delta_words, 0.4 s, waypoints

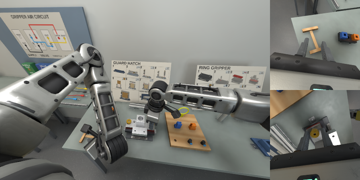R 87 413 259, 0 100 0, -36 0 -93, 35. L -189 427 200, -63 64 45, 58 0 81, 38. Base. Head 22 38. Camera 494, 0 61 79, 100 0 0

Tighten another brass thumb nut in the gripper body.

R right 0 ccw 52 L right 0 B500500500
